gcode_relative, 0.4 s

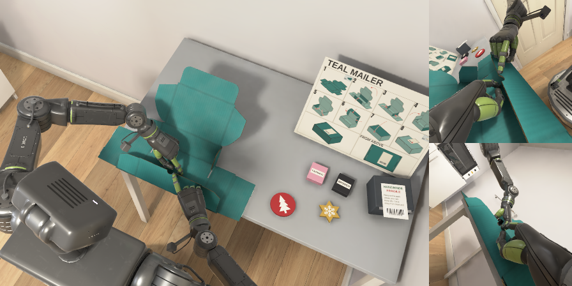R 374 -78 817, 58 33 -74, 44 65 63, 0, tips 33 78 94, 29 118 118, 6 40 64, -10 38 59, -22 38 55. L 442 37 808, -8 -1 -100, -1 100 -1, 0, tips 32 -78 95, 29 -111 121, 5 -40 64, -10 -37 59, -22 -37 55. Base. Camera -74 -373 2136, 44 20 -88, 43 -90 1

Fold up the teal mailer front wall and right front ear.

T1 M100 (index) -0.1 -6.6 1.9
